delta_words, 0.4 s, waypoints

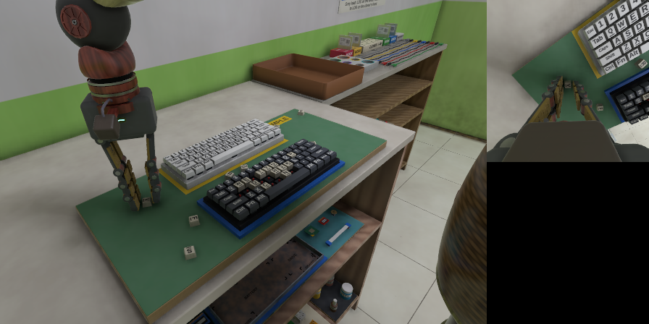R -184 319 401, 0 100 0, 98 0 20, 22. Camera 364, -2 54 84, 100 3 0

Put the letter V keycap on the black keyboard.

R right 0 tipaway 0 close 9
